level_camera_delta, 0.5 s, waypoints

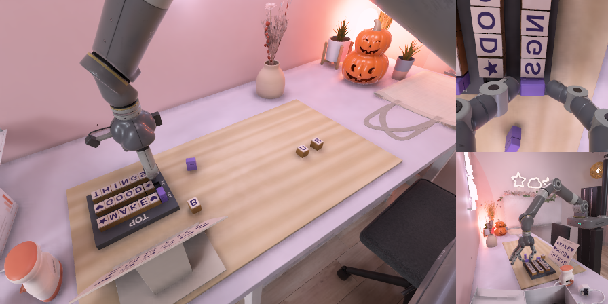R -239 449 459, -3 100 4, -51 -5 86, 29, tips 0 -26 176, 30 108 169, 0 26 178, -30 108 170. Base. Camera 510, -3 66 75, 100 5 0

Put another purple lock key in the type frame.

R500495499500500500503t500496500i500501499m500500500r500501499
